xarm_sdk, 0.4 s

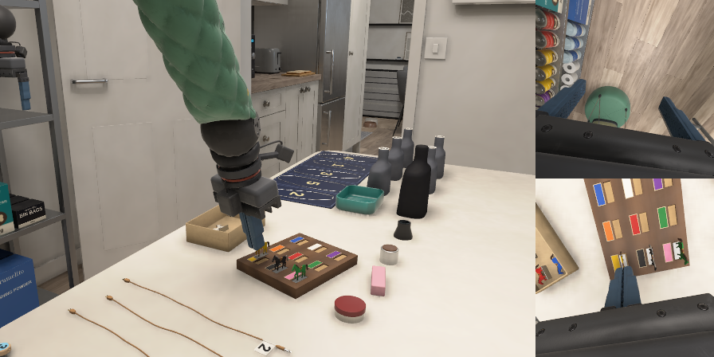R 468 -850 61, 24 -10 -97, -42 -91 0, 1. L 730 -36 210, 0 0 -100, 0 -100 0, 110. Camera -209 -1116 393, 90 33 -29, 34 -94 1
right.set_servo_cartesian([468.1, -850.0, 60.7, -179.7, -14.9, -24.6])
right.set_gripper_position(6)
left.set_servo_cartesian([730.0, -36.5, 209.8, -179.9, 0.1, 0.0])
left.set_gripper_position(850)

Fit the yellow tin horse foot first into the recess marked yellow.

right.set_servo_cartesian([467.7, -851.1, 53.0, -179.7, -14.9, -24.6])
right.set_gripper_position(2)
left.set_servo_cartesian([730.0, -36.7, 209.7, -179.9, 0.1, 0.0])
